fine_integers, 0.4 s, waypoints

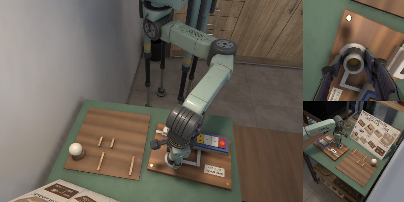R 713 330 841, 0 0 -100, -80 -60 0, 48. Base. Camera 947 376 1476, -52 -30 -80, -49 87 -1
71342,33008,84077,28088,-14067,53,4815,0,0,0

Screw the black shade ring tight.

71335,32984,84058,20204,-24044,57,4432,-21,10,0
